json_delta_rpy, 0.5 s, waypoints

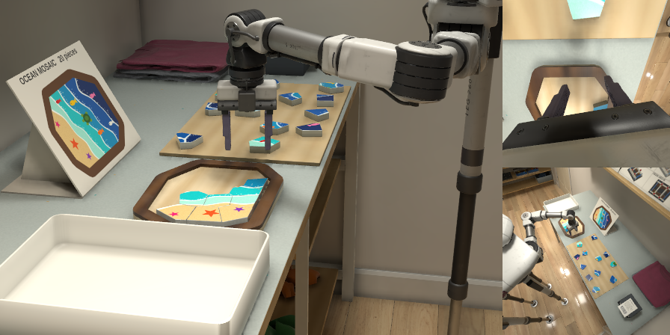R 674 23 69, 0 1 -100, -98 19 0, 66. Base. Camera 939 1526 626, -16 -91 -37, -98 18 -2

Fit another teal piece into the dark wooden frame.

{"arm": {"position": {"x": -13.7, "y": -204.6, "z": -0.1}, "rotation": {"roll": -0.4, "pitch": -0.3, "yaw": 26.1}}, "base": {"forward": 0.0, "left": 0.1, "turn_left": 0.0}}
